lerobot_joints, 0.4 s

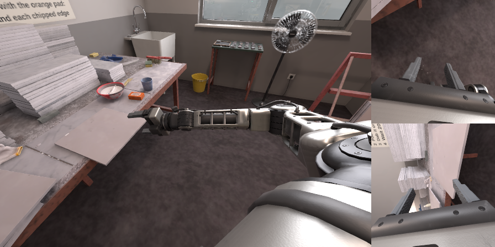R joints 48 51 -71 99 28 -9 116, 563 -119 936, 72 62 -30, -11 -33 -94, 89. L joints 2 72 -57 133 6 -54 69, 292 253 785, 49 -9 -86, -17 -99 0, 55. Torso joints 438. Base. Head -33 42. Camera 110 -46 1318, 62 -41 -67, -55 -84 0
{"right_j1.pos": 48.3, "right_j2.pos": 50.6, "right_j3.pos": -71.3, "right_j4.pos": 98.8, "right_j5.pos": 27.7, "right_j6.pos": -9.0, "right_j7.pos": 115.8, "right_grip.pos": 81, "left_j1.pos": 1.5, "left_j2.pos": 72.5, "left_j3.pos": -56.8, "left_j4.pos": 133.1, "left_j5.pos": 5.5, "left_j6.pos": -53.6, "left_j7.pos": 69.1, "left_grip.pos": 50, "t1.pos": 438.1, "forward.pos": 0.0, "left.pos": 0.0, "turn_left.pos": 0.0, "pan.pos": -33.3, "tilt.pos": 42.2}

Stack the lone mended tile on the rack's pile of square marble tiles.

{"right_j1.pos": 29.3, "right_j2.pos": 35.7, "right_j3.pos": -48.4, "right_j4.pos": 89.6, "right_j5.pos": 15.2, "right_j6.pos": -4.0, "right_j7.pos": 119.8, "right_grip.pos": 75, "left_j1.pos": 1.7, "left_j2.pos": 72.4, "left_j3.pos": -56.8, "left_j4.pos": 133.0, "left_j5.pos": 5.8, "left_j6.pos": -53.8, "left_j7.pos": 68.8, "left_grip.pos": 50, "t1.pos": 438.5, "forward.pos": 0.0, "left.pos": 0.0, "turn_left.pos": 0.0, "pan.pos": -33.1, "tilt.pos": 42.2}
